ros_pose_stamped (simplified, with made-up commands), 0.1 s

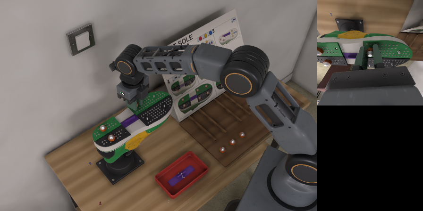R 608 35 232, 0 0 -100, -12 -99 0, 18. Camera 141 633 1118, 34 -54 -77, -85 -52 -1
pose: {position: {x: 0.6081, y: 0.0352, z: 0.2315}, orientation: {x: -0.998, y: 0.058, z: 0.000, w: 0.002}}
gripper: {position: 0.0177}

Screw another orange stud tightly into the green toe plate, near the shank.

pose: {position: {x: 0.6072, y: 0.0347, z: 0.2274}, orientation: {x: -0.998, y: 0.059, z: 0.000, w: 0.002}}
gripper: {position: 0.0000}
